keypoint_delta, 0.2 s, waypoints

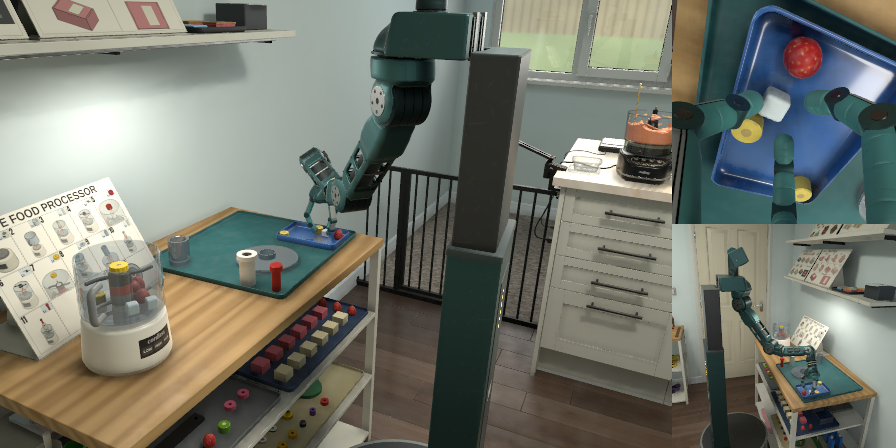R -19 660 1728, 0 100 1, -53 1 -85, 39, tips 0 -28 152, 24 14 153, -24 14 152. Base. Camera 699, 1 35 94, 100 -2 0

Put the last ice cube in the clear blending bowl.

R498500497498500495502500503t500500500i500500500m500500500 B500500500
